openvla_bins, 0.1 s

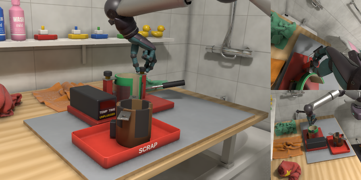R 24 -80 944, -4 96 26, 90 -8 42, 20, tips 11 30 124, 25 64 125, 6 65 125, -10 43 56, -22 42 50. Camera 324, 4 -96 -26

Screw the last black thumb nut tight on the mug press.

128 128 128 128 125 127 13 125 121 132 129 131 129 128 132 130 128 128 128 128 128 128
